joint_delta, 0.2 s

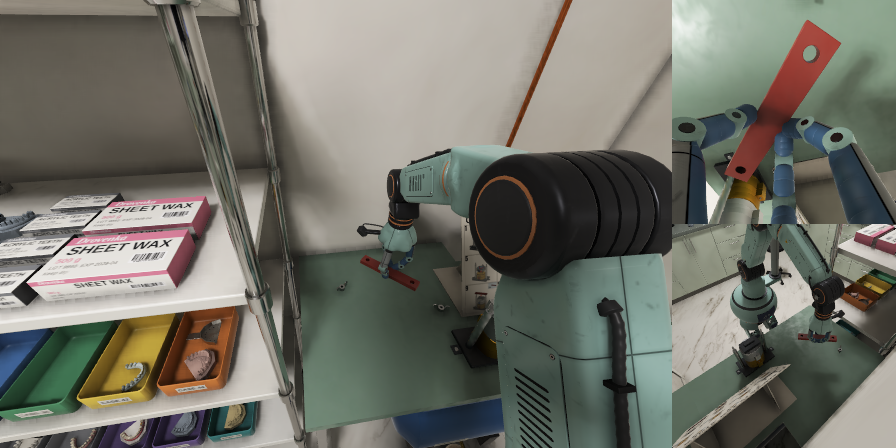R joints 4 23 89 0 60 43, 518 -35 151, 0 0 -100, 68 -73 0, 16, tips 0 -36 146, 6 3 145, -5 3 146. Torso joints 278. Base. Camera 59 196 663, 79 -13 -60, -16 -99 0

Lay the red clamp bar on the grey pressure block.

R561459530506514319501t500516495i482490487m519489486 B500500500
